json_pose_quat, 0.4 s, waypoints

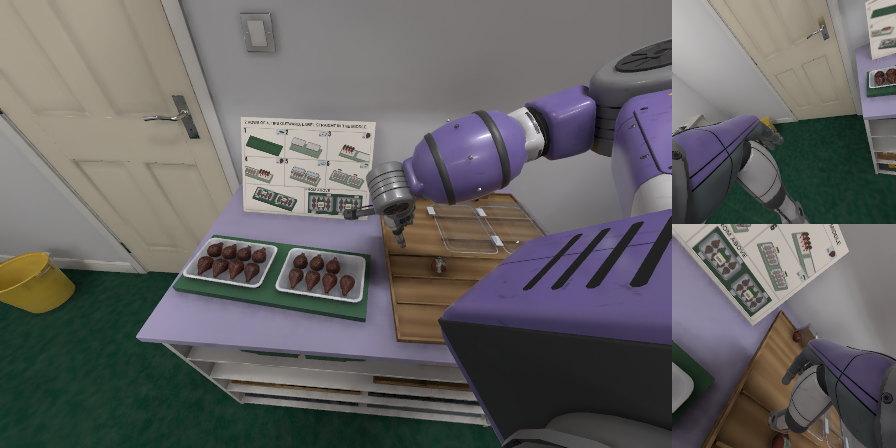R 407 -408 883, -28 -24 -93, 72 -70 -3, 26, tips 15 19 125, 15 75 126, 6 43 74, -10 40 66. L 349 471 1112, 0 0 -100, -100 0 0, 96, tips 15 12 123, 21 -106 124, 4 -106 125, -13 -107 122. Base. Head -34 42. Camera 165 -47 1286, 61 -42 -68, -56 -83 0
{"right": {"position": [0.407, -0.408, 0.883], "rotation": [0.058, 0.904, 0.385, -0.177], "gripper": 0.026, "thumb": [0.015, 0.019, 0.125], "index": [0.015, 0.075, 0.126], "middle": [0.006, 0.043, 0.074], "ring": [-0.010, 0.040, 0.066]}, "left": {"position": [0.349, 0.471, 1.112], "rotation": [0.001, -0.707, 0.707, -0.003], "gripper": 0.096, "thumb": [0.015, 0.012, 0.123], "index": [0.021, -0.106, 0.124], "middle": [0.004, -0.106, 0.125], "ring": [-0.013, -0.107, 0.122]}, "base": [0.000, 0.000, 0.000], "head": [-0.600, 0.741]}

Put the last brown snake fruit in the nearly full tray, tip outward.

{"right": {"position": [0.438, -0.486, 0.878], "rotation": [0.150, 0.789, 0.549, -0.234], "thumb": [0.015, 0.018, 0.124], "middle": [0.006, 0.044, 0.074]}, "left": {"rotation": [0.001, -0.708, 0.707, -0.002]}, "head": [-0.598, 0.741]}
